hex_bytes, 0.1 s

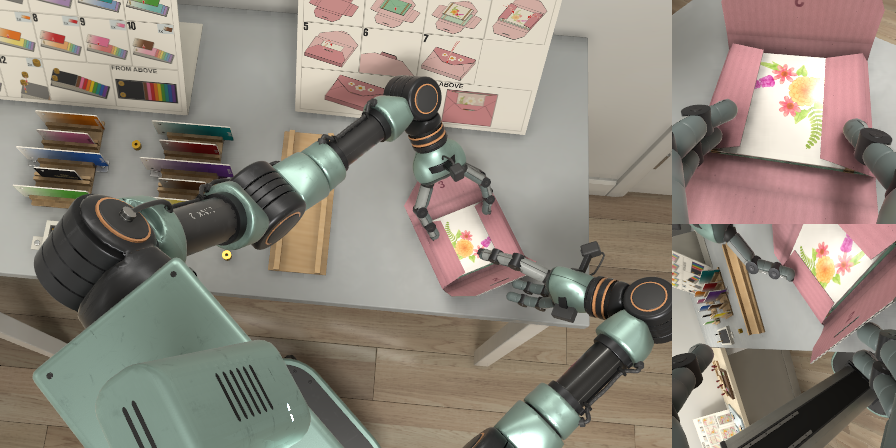R 266 1181 289, -72 59 36, 53 81 -26, 107, tips 0 -63 145, 12 62 147, -12 61 147. L 220 1275 414, 40 67 -62, -87 8 -48, 87, tips 0 55 146, 12 -42 147, -12 -56 147. Base. Camera 1308, 0 95 30, 100 0 0

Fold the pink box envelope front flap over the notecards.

8008008008008008002678008008008008008008008008007FF80180C80080080072F8007EF7F580080080080081A7F3800800800
